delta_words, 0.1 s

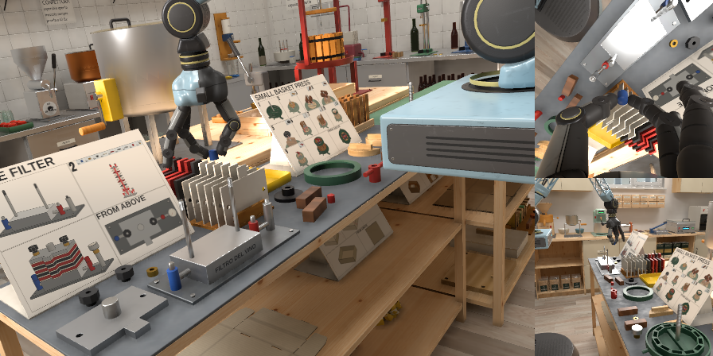R -156 238 1019, 0 100 9, -100 0 -10, 14, tips 0 -22 175, 30 95 176, 0 15 177, -30 96 176. Base. Camera 472, -4 30 95, 99 13 0

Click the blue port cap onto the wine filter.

R left 24 down 4 near 45 tipaway 1 cw 12 close 14t500510497i500500500m500485494r500500500
